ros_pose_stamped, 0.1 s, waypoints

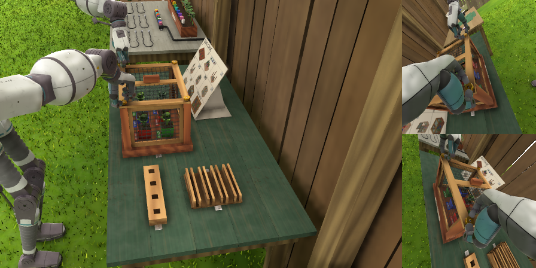R 542 -182 250, -1 1 -100, 67 74 0, 10, tips 24 37 132, 26 78 135, 9 56 79. L 542 171 252, 1 0 -100, -23 97 0, 9, tips 25 -36 133, 26 -77 135, 9 -55 79. Base. Camera 576 -1374 939, 18 80 -58, 98 -20 3
right_pose: {position: {x: 0.5418, y: -0.1822, z: 0.2498}, orientation: {x: -0.358, y: -0.934, z: -0.001, w: 0.008}}
right_gripper: {position: 0.0098}
right_thumb: {thumb_x: 0.0242, thumb_y: 0.0369, thumb_z: 0.1321}
right_index: {index_x: 0.0264, index_y: 0.0781, index_z: 0.1351}
right_middle: {middle_x: 0.0087, middle_y: 0.0562, middle_z: 0.0785}
left_pose: {position: {x: 0.5418, y: 0.1713, z: 0.2519}, orientation: {x: -0.117, y: 0.993, z: 0.001, w: 0.006}}
left_gripper: {position: 0.0093}
left_thumb: {thumb_x: 0.0247, thumb_y: -0.0362, thumb_z: 0.1328}
left_index: {index_x: 0.0264, index_y: -0.0767, index_z: 0.1351}
left_middle: {middle_x: 0.0089, middle_y: -0.0552, middle_z: 0.0787}
base: {forward: 0.0000, left: 0.0000, turn_left: 0.000}

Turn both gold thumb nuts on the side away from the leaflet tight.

right_pose: {position: {x: 0.5413, y: -0.1842, z: 0.2485}, orientation: {x: -0.541, y: -0.841, z: -0.001, w: 0.006}}
right_gripper: {position: 0.0000}
right_thumb: {thumb_x: 0.0254, thumb_y: 0.0413, thumb_z: 0.1312}
right_index: {index_x: 0.0275, index_y: 0.0719, index_z: 0.1327}
right_middle: {middle_x: 0.0088, middle_y: 0.0563, middle_z: 0.0786}
left_pose: {position: {x: 0.5417, y: 0.1687, z: 0.2510}, orientation: {x: 0.149, y: 0.989, z: 0.002, w: 0.001}}
left_gripper: {position: 0.0000}
left_thumb: {thumb_x: 0.0246, thumb_y: -0.0428, thumb_z: 0.1308}
left_index: {index_x: 0.0274, index_y: -0.0703, index_z: 0.1325}
left_middle: {middle_x: 0.0089, middle_y: -0.0547, middle_z: 0.0794}
base: {forward: 0.0004, left: 0.0000, turn_left: 0.000}
